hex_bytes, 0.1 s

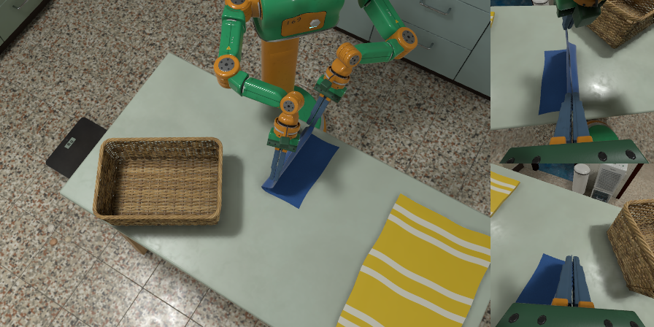R 42 1361 538, -20 79 -58, -96 -4 27, 2. L 156 1365 711, -39 79 -47, -83 -9 54, 2. Camera 2274, -3 92 39, 100 3 0

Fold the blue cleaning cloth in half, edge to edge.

7EF72586583483E7ADFFF7C271A8317A37EB7C6F0E
